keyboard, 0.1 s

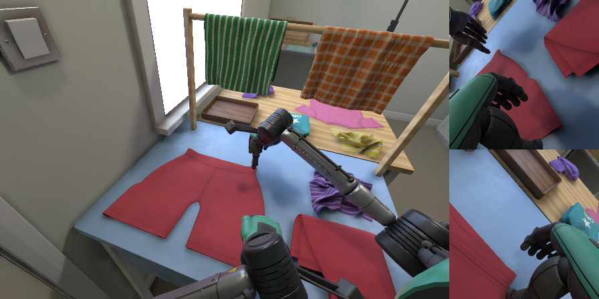R 118 436 490, 0 100 0, 4 0 100, 60, tips 15 10 124, 21 85 126, 4 84 125, -12 85 122, -27 87 110. L 93 439 185, -10 99 3, -31 0 -95, 60, tips 15 -9 125, 21 -84 125, 4 -84 125, -12 -85 122, -28 -87 109. Base. Head -20 32. Camera 1281, 3 64 77, 100 -5 0

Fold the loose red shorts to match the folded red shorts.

R> f1
